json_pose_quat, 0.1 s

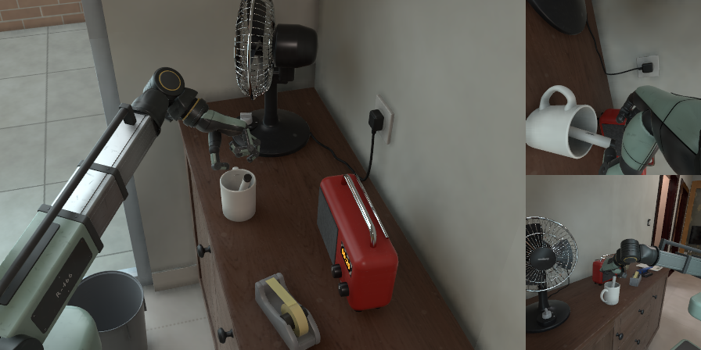R 384 525 140, 34 -59 -73, 86 50 0, 26, tips 16 18 107, 16 75 107, 6 44 74, -10 40 66. Camera 509 -501 977, -6 77 -64, 100 7 -1
{"arm": {"position": [0.384, 0.525, 0.140], "rotation": [0.318, 0.464, 0.807, -0.182], "gripper": 0.026, "thumb": [0.016, 0.018, 0.107], "index": [0.016, 0.075, 0.107], "middle": [0.006, 0.044, 0.074], "ring": [-0.010, 0.040, 0.066]}}

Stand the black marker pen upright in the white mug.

{"arm": {"position": [0.377, 0.538, 0.177], "rotation": [0.318, 0.464, 0.807, -0.183], "index": [0.016, 0.075, 0.108], "middle": [0.006, 0.043, 0.073]}}
